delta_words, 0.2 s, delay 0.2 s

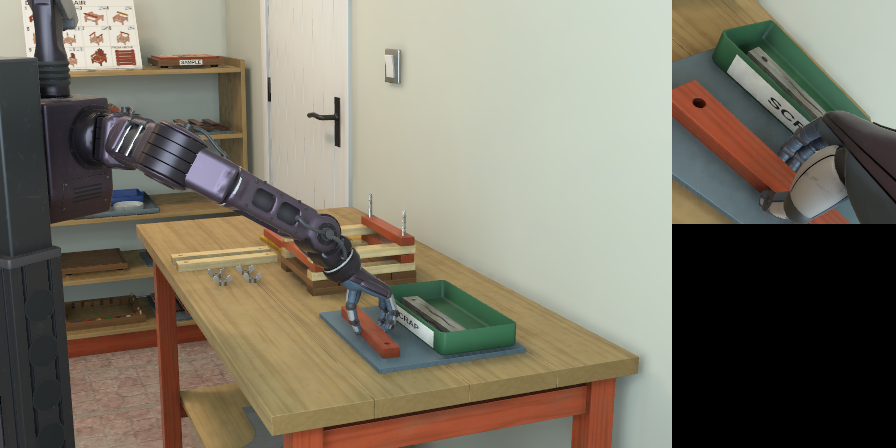R 53 519 1465, 0 100 0, 94 0 33, 25, tips 13 20 104, 18 58 105, 3 59 105, -11 58 103, -23 58 92. Base. Camera 544, 0 23 97, 100 1 0

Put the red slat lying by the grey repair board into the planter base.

R up 18 close 17t502533487i499480494m501489496r501493498l500496500 B500500500
